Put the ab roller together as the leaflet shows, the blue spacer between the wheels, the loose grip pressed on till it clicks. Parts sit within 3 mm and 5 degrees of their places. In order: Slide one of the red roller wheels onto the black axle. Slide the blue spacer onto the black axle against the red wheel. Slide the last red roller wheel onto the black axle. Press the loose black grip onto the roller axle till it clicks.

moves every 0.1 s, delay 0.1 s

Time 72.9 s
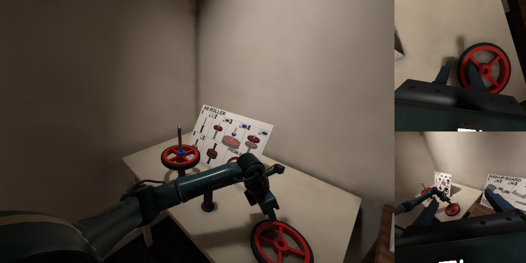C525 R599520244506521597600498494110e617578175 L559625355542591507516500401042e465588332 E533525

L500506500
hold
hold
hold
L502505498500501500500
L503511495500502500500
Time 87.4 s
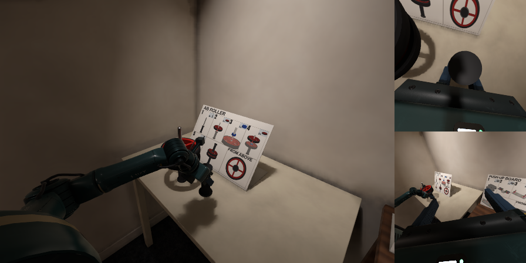C525 R599521244506521598600498494110e617578175 L509610379543581540568500426032e418580327 E533525

hold
L498488502500498500500
L495474505500497500500
L492461508500496500500
L490454511500494500500
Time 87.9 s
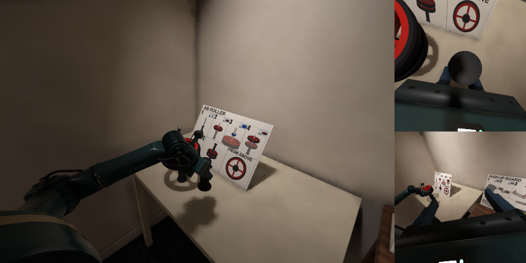C525 R599521244506521598600498494110e617578175 L508603381542581541570500428032e418578328 E533525

L487450513500493500500
L485449514500493500500
L483450516500494500500
L482452518500495500500
L480453520500494500500
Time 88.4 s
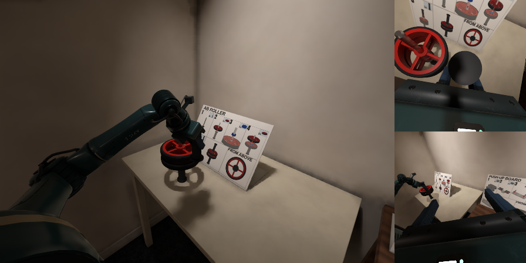C525 R599521244506521598600498494110e617578175 L500575389537581546578500437032e421569333 E533525

L479455522500494500500
L479460521501494500500
L481467518501495500500
L486478513501497500500
L492489509500498500500
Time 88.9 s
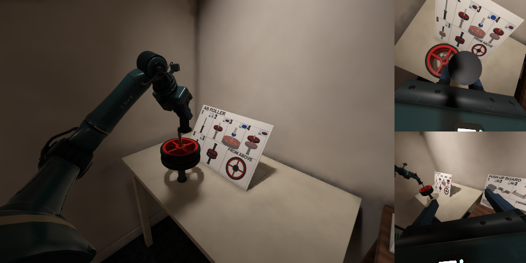C525 R599521244506521598600498494110e617578175 L488553399532581549584500445032e426558338 E533525

L496498505
L499504501
hold
hold
L500500500
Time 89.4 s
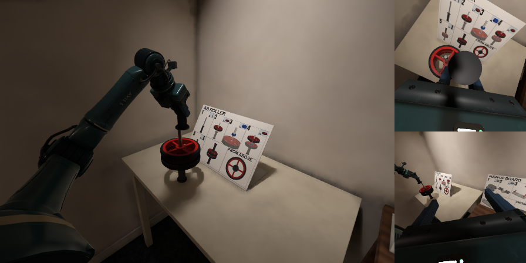C525 R599521244506521598600498494110e617578175 L487553401532581549584500446032e425558338 E533525

hold
L499500502
L497502510
L495504520
L493505526
L493505526501499500500
L494506521
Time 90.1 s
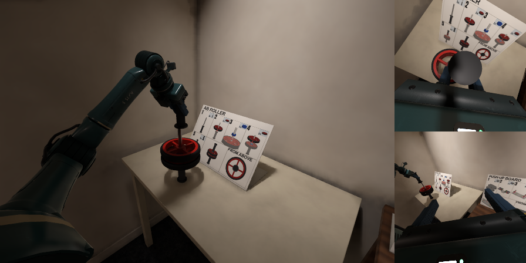C525 R599521244506521598600498494110e617578175 L485555408532581549584499446032e427557338 E533525

L495507516
L498509509
L500510502
L500511500
L499513500
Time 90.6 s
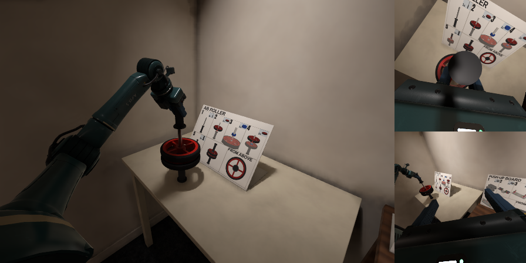C525 R599521244506521598600498494110e617578175 L483560415531581550585500447032e429558339 E533525

L500522500
L500527500
L500530500
L500530500
L500523499
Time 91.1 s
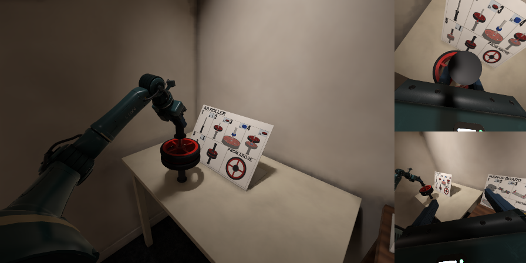C525 R599521244506521598600498494110e617578175 L483574415531581550585500447032e424565336 E533525

L500515499
L500510500
L500508500
L500507500
L500507500
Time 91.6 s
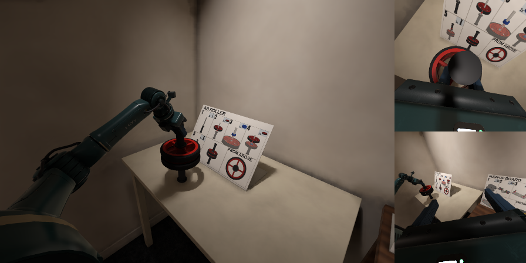C525 R599521244506521598600498494110e617578175 L483581415531581550585500447032e422567334 E533525

L500507500
L500509500
L501509501
hold
L501510501
hold
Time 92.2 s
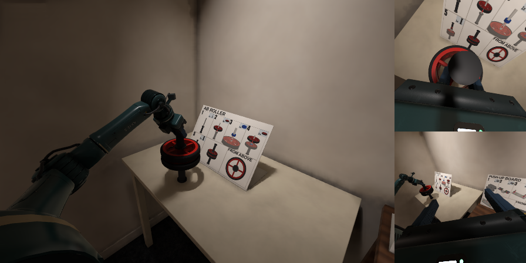C525 R599521244506521598600498494110e617578175 L483582416531580550585500447032e422567335 E533525

L501509501
L501505501
L501501501
L501497500
L501494500
L500493500
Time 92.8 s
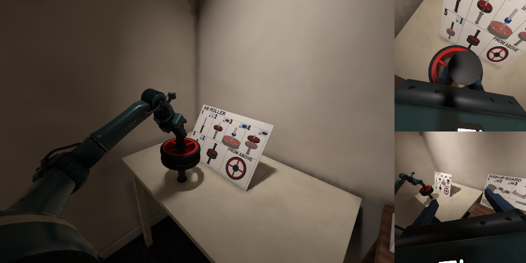C525 R599520244506521597600498494110e617578174 L483582415531581550585500447032e422567334 E533525

hold
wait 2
L500497499
hold
L500499499
L500502499
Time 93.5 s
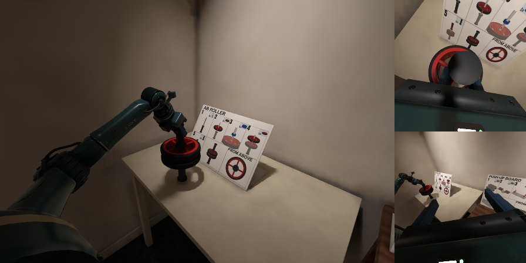C525 R599520244506521597600498494110e617578174 L483581415531581550585500447032e423566334 E533525

L500502499
L500501500500500500534
hold
hold
hold
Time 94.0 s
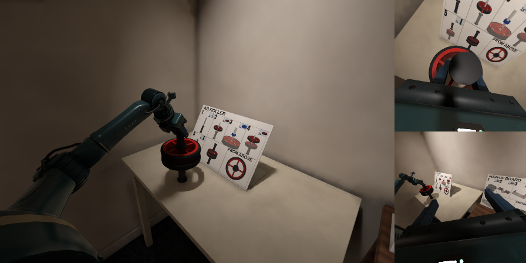C525 R599521244506521598600498494110e617578175 L483581416531581550585500447051e422567334 E533525

hold
hold
L499500498
L494495491
L489489483
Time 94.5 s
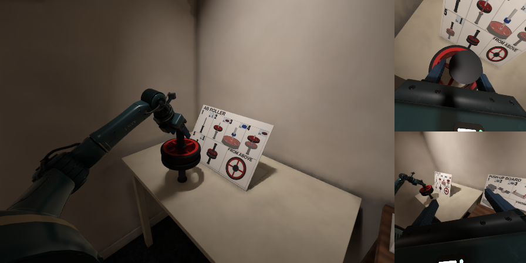C525 R599521244506521598600498494110e617578175 L483581415531581550585500447066e422567334 E533525

L484484476
L482482471500501500518
L480478469
L479476467499500500535
L480475468
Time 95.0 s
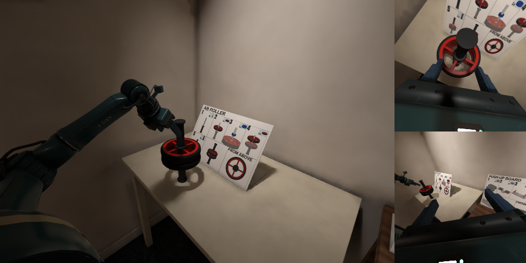C525 R599521244506521598600498494110e617578175 L472570398531581550585500447084e406560325 E533525

L481476470499500500526
L485481476
L489486483
L494493491
hold
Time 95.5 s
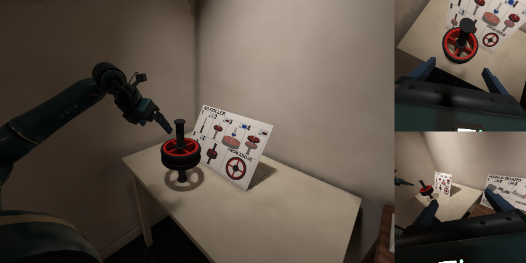C525 R599521244506521598600498494110e617578175 L465560387531581550585500447110e396551317 E533525

hold
hold
hold
hold
hold
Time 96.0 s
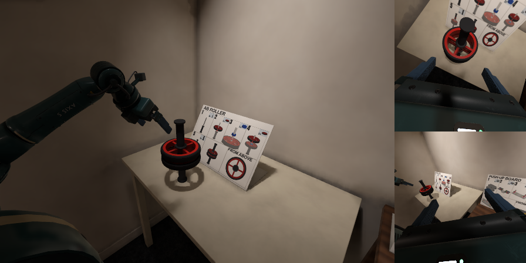C525 R599521244506521598600498494110e617578175 L465561387531581550585500447110e396551317 E533525

hold
hold
hold
hold
hold
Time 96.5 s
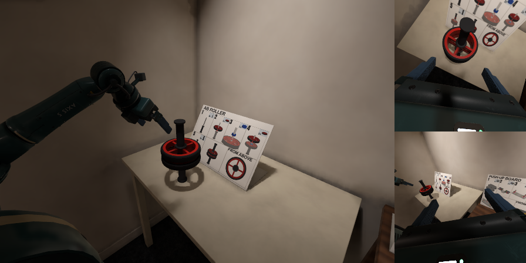C525 R599521244506521598600498494110e617578175 L465560387531581550585500447110e396551317 E533525

done
